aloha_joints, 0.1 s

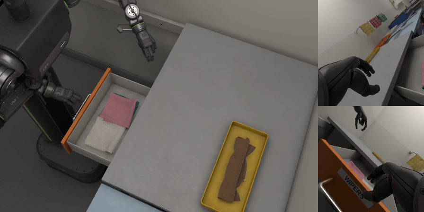R joints -23 35 -80 127 -77 -70 81, 157 -26 851, 40 10 -91, 89 21 41, 27, tips 13 19 104, 20 59 105, 5 59 105, -9 34 55, -18 33 50. L joints 93 94 -134 131 -33 -7 98, 384 254 958, 33 -25 -91, -73 54 -42, 30, tips 13 -18 104, 20 -61 105, 5 -61 105, -8 -34 55, -18 -32 50. Torso joints 793. Base. Camera 806 -530 2172, -20 42 -88, 91 42 -1
[1.628, 1.644, -2.337, 2.294, -0.578, -0.128, 1.705, 0.37, 0.013, -0.018, 0.104, 0.020, -0.061, 0.105, 0.005, -0.061, 0.105, -0.008, -0.034, 0.055, -0.018, -0.032, 0.050, -0.408, 0.619, -1.389, 2.221, -1.342, -1.228, 1.405, 0.34, 0.013, 0.019, 0.104, 0.020, 0.059, 0.105, 0.005, 0.059, 0.105, -0.009, 0.034, 0.055, -0.018, 0.033, 0.050, 0.793, 0.000, 0.000, 0.000]

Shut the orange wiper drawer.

[1.574, 1.693, -2.278, 2.321, -0.498, -0.192, 1.645, 0.37, 0.013, -0.018, 0.104, 0.020, -0.061, 0.105, 0.005, -0.061, 0.105, -0.008, -0.034, 0.055, -0.018, -0.032, 0.050, -0.483, 0.561, -1.303, 2.129, -1.325, -1.208, 1.453, 0.34, 0.013, 0.019, 0.104, 0.020, 0.060, 0.105, 0.005, 0.060, 0.105, -0.009, 0.034, 0.055, -0.017, 0.033, 0.050, 0.793, 0.000, 0.000, 0.000]
